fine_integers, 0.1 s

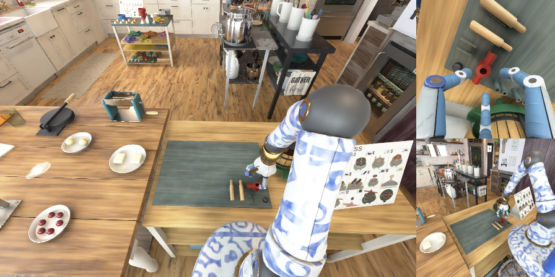R 429 -70 82, 0 1 -100, 100 -1 0, 58, tips 0 -37 146, 33 19 146, -32 19 147. Base. Camera 19 153 795, 68 1 -74, 2 -100 0
42934,-7011,8182,-22295,-22076,-169,5844,0,-3724,14646,3254,1860,14649,-3189,1864,14662,0,0,0

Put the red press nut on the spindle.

42933,-7013,7875,-22320,-22097,-122,5911,0,-3688,14642,3249,1850,14646,-3159,1882,14667,0,2,0
